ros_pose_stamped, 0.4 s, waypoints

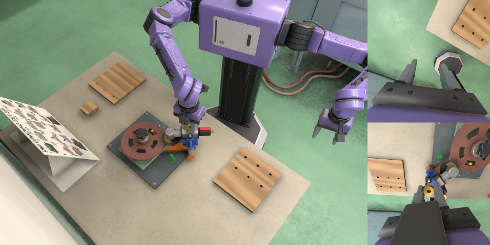R 580 1 1056, -1 0 -100, -2 -100 0, 27. L 401 451 1022, 0 0 -100, 1 -100 0, 59. Base. Camera 1121 276 1965, -50 -28 -82, -43 90 -4
right_pose: {position: {x: 0.5803, y: 0.0008, z: 1.0558}, orientation: {x: -1.000, y: 0.010, z: 0.003, w: 0.001}}
right_gripper: {position: 0.0269}
left_pose: {position: {x: 0.4007, y: 0.4508, z: 1.0215}, orientation: {x: 1.000, y: 0.005, z: -0.001, w: 0.001}}
left_gripper: {position: 0.0592}
base: {forward: 0.0000, left: 0.0000, turn_left: 0.000}

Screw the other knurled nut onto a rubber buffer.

right_pose: {position: {x: 0.5813, y: 0.0009, z: 1.0191}, orientation: {x: -1.000, y: 0.010, z: 0.003, w: 0.001}}
right_gripper: {position: 0.0000}
base: {forward: 0.0000, left: 0.0001, turn_left: 0.000}
